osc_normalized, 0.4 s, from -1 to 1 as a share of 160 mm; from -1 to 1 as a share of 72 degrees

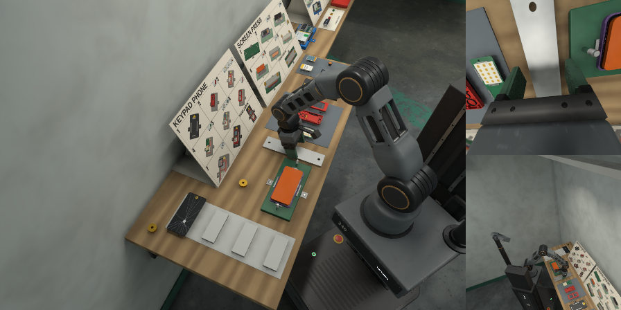R 114 -382 30, -18 27 -95, 83 56 0, 70. Base. Camera 701 209 1035, -29 -54 -79, -86 50 -2

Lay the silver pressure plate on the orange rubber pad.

[0.000, 0.001, -0.076, 0.000, 0.000, 0.000, -0.49, 0.000, 0.000, 0.000]
